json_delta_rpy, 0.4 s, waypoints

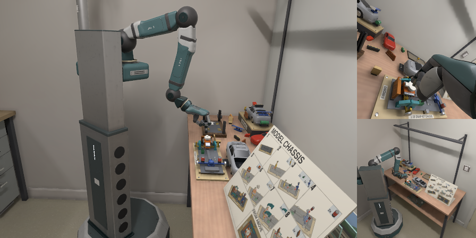R 226 -409 110, 14 -28 -95, 28 -91 31, 0, tips 21 44 80, 17 47 124, 6 43 74. Base. Camera -727 -1041 539, 72 62 -32, 66 -75 3

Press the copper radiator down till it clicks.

{"arm": {"position": {"x": 16.9, "y": 7.1, "z": -18.2}, "rotation": {"roll": 0.1, "pitch": -3.0, "yaw": 0.0}, "thumb": {"thumb_x": -0.1, "thumb_y": -0.2, "thumb_z": -0.3}, "index": {"index_x": -0.1, "index_y": -0.1, "index_z": 0.1}, "middle": {"middle_x": 0.0, "middle_y": 0.0, "middle_z": -0.1}}}
